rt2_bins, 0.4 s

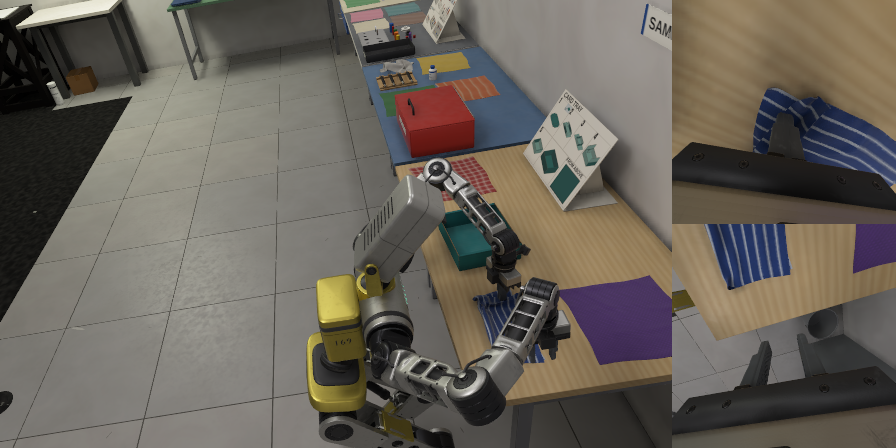R 399 -232 943, 9 0 -100, 100 -3 9, 36. L 413 97 814, 0 0 -100, 25 -97 0, 0. Base. Camera 12 -1025 2006, -4 80 -59, 99 -7 -15

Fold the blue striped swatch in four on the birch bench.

0 128 128 128 128 128 128 172 129 146 128 128 128 128 255 128 128 128
